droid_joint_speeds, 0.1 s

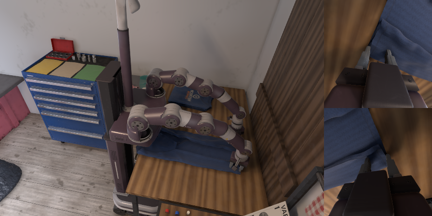R joints -5 78 12 39 13 49 -78, 619 -99 824, 5 17 -98, 97 -26 0, 46. L joints -5 76 16 36 13 49 -78, 618 106 824, 5 -17 -98, -97 -26 0, 45. Torso joints 763. Base. Camera 290 -903 1865, -13 76 -64, 98 19 3

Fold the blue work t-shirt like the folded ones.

[-0.01, 0.04, -0.01, -0.03, 0.00, -0.01, 0.01, 0.54, -0.01, 0.05, -0.02, -0.03, 0.00, 0.00, 0.01, 0.52, 0.000, 0.000, 0.000, 0.00]
